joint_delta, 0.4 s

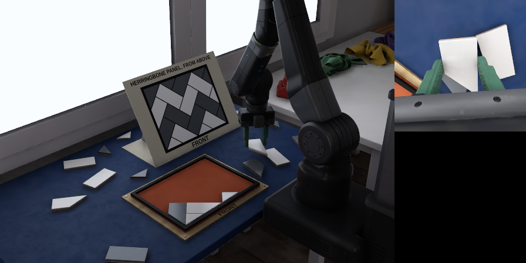R joints 8 37 114 -1 29 29, 395 -114 62, 0 0 -100, -60 -80 1, 50. Torso joints 492. Base. Camera -539 1053 903, 63 -61 -47, -70 -72 -1

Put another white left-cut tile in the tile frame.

R353470587500442312494 B500500500
